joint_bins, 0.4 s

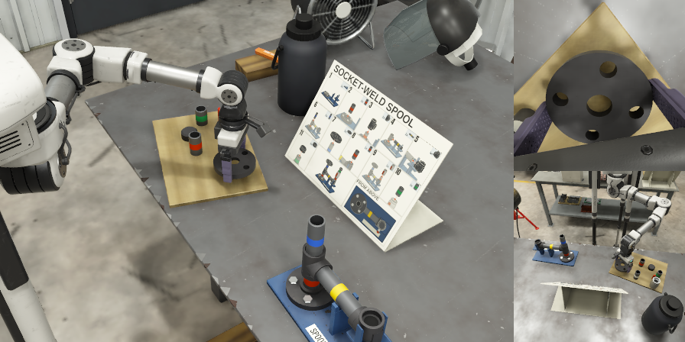R joints -56 90 99 106 92 82 5, 723 28 53, -1 0 -100, -82 -57 1, 110. Torso joints 617. Base. Camera 13 -904 1045, 48 58 -66, 76 -65 -1

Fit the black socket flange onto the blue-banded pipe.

127 128 128 129 129 127 127 162 128 128 128 128
